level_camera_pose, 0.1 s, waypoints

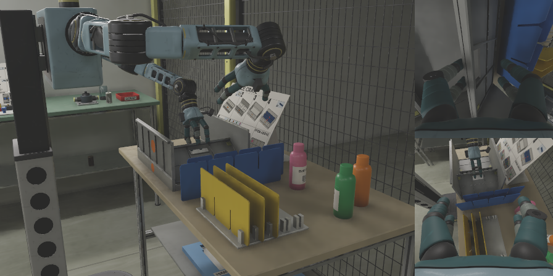R 90 184 1099, -21 64 74, 96 0 27, 112, tips 19 -66 131, 19 66 131, -19 66 131, -19 -66 131. L -37 414 1395, 23 86 -46, 37 -52 -77, 56, tips 19 35 131, 19 -36 131, -19 -36 131, -19 35 131. Base. Camera 525, -1 27 96, 100 2 0
R523546525479564574596500527112t500500500i500500500m500500500r500500500 L491603599523586454537448423056t500500500i500500500m500500500r500500500 B500500500

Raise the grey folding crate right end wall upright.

L495593589524584452537446424053i500503500m500502500r500501500
